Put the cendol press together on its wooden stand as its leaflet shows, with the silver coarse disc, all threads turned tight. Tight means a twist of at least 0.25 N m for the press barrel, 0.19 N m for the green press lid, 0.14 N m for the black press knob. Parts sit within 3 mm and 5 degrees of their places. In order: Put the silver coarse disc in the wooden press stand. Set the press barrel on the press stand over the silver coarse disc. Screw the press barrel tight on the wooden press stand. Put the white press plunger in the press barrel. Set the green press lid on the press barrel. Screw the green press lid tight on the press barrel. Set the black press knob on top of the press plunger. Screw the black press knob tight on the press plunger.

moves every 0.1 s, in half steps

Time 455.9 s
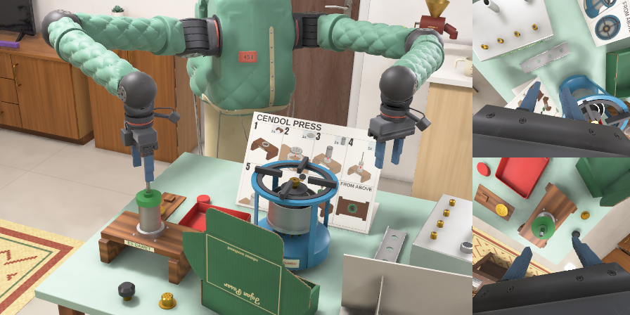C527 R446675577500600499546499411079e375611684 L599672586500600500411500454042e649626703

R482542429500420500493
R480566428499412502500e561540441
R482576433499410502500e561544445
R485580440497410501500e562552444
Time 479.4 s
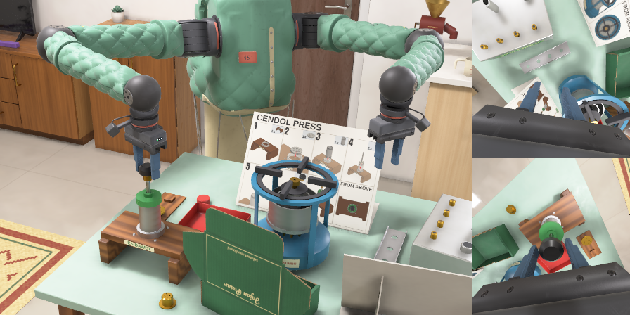C527 R447679583500600500421500562053e370623686 L599672586500600500411500454042e649626703

R501496503500396500500
R501494503499394502500
R500494504499400502460e515508483
R501496505500434500460
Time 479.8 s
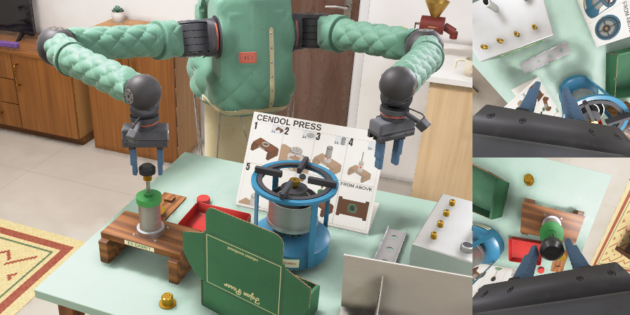C527 R447678583500600499401500487053e370624686 L599672586500600500411500454042e649627703

R502496504500476500460
R501498503500496500460
R501498503500500500490
R501498503502502501490
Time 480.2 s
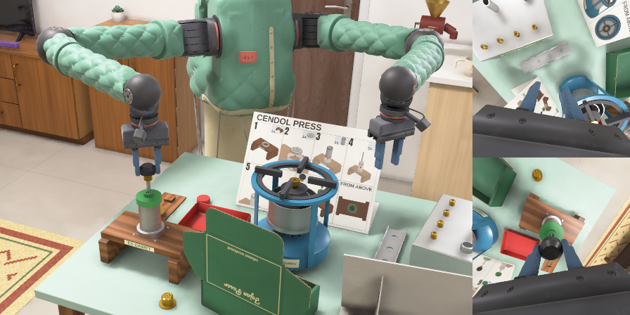C527 R447678584500600499403500477040e370624686 L599672586500600500411500454042e649626703

R501498503502502501490
R501498503500500500500
hold
hold
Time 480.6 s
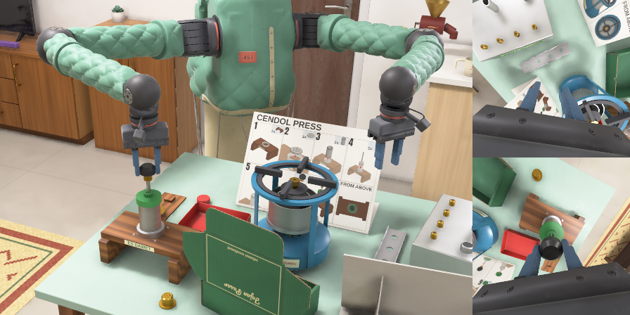C527 R447678583500600500403500477040e370624685 L599672586500600500411500454042e649626703

hold
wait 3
R502500504499544502500
R502504504499590502500e515500486
R501506503500604500500
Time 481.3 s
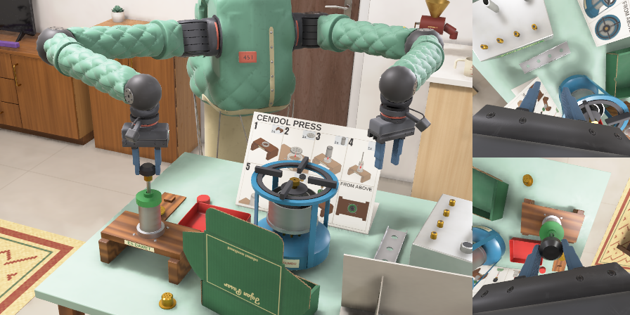C527 R447678584500600499400500509040e370623685 L599672586500600500411500454042e649626703

R501506503500608500500e515498486
R501506503500606500500
R501506503500608500500e519494484
R501506503500606500500
